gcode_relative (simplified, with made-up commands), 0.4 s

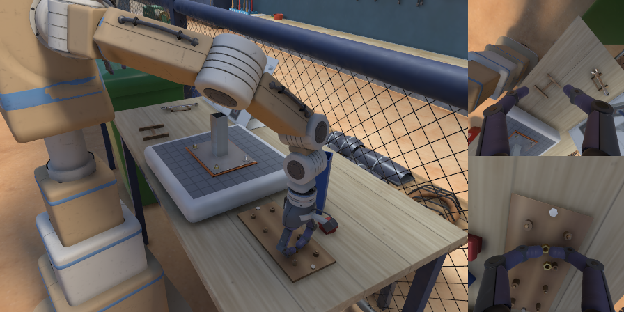R 316 -577 11, 0 0 -100, -100 -5 0, 7, tips 0 -13 130, 0 11 130. L 293 309 252, 0 0 -100, 84 55 0, 57, tips 0 37 146, 0 -36 146. Base. Camera -156 -947 599, 54 68 -50, 78 -62 -1

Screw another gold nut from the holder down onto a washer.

T1 G91 G1 X-0.2 Y0.9 Z7.0 A0.0 B0.0 C0.0 S0.0
T1 M100 (thumb) 0.0 1.1 -0.6
T1 M100 (index) 0.0 -2.1 -1.1
